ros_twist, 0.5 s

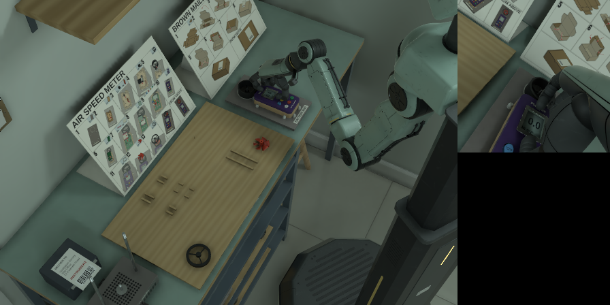R 603 59 826, -6 4 -100, 86 52 -3, 31, tips 22 22 129, 23 89 130, 8 54 76, -13 52 67. Base. Camera -490 780 2288, 52 -27 -81, -47 -88 -1

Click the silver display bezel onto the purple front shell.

twist: {linear: {x: 0.000, y: 0.000, z: 0.021}, angular: {x: 0.00, y: 0.00, z: 0.00}}
gripper: {position: 0.032}
thumb: {thumb_x: 0.001, thumb_y: 0.003, thumb_z: 0.001}
index: {index_x: 0.000, index_y: -0.003, index_z: 0.000}
middle: {middle_x: 0.000, middle_y: -0.002, middle_z: 0.004}
ring: {ring_x: 0.000, ring_y: -0.002, ring_z: 0.005}
cmd_vel: {linear: {x: 0.000, y: 0.000}, angular: {z: 0.000}}
